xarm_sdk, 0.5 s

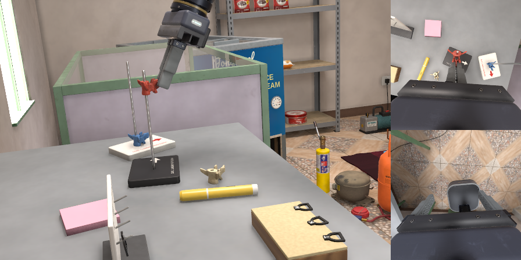R 438 81 131, 0 0 -100, 0 -100 0, 110. L 591 583 171, -2 45 -89, 100 3 0, 2. Camera -180 788 294, 92 -30 -26, -34 -94 -8
right.set_servo_cartesian([438.1, 80.9, 131.5, 179.9, 0.1, 0.0])
right.set_gripper_position(850)
left.set_servo_cartesian([590.7, 582.7, 171.2, -179.8, -26.9, 91.7])
left.set_gripper_position(14)

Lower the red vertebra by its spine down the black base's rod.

right.set_servo_cartesian([438.1, 80.9, 131.4, 179.9, 0.1, 0.0])
left.set_servo_cartesian([590.3, 583.1, 91.3, -179.9, -26.9, 91.7])
left.set_gripper_position(0)
